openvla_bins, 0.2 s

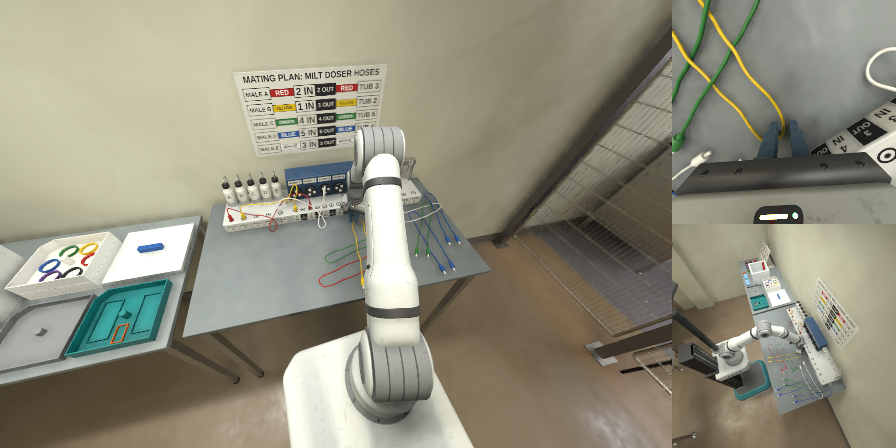R 79 -17 1006, 0 68 73, -92 -28 26, 16. Base. Head -17 47. Camera 747, 0 -68 -73

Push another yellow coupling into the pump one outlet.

128 133 133 128 128 128 36 128 128 128 128 128
